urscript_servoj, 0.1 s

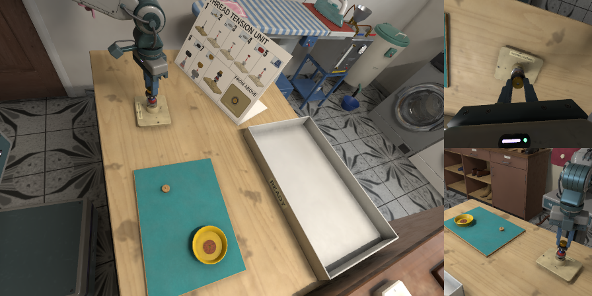R joints -49 42 -34 80 24 65 164, 584 270 112, 0 0 -100, -45 89 0, 23. Torso joints 435. Camera 562 -274 598, 32 49 -81, 94 -24 23
servoj([-0.8475, 0.7273, -0.6019, 1.3986, 0.4241, 1.1418, 2.8647])
rq_move(201)
set_torso([0.435])

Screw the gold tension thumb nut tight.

servoj([-0.8508, 0.7260, -0.6041, 1.4023, 0.4250, 1.1405, 2.8728])
rq_move(115)
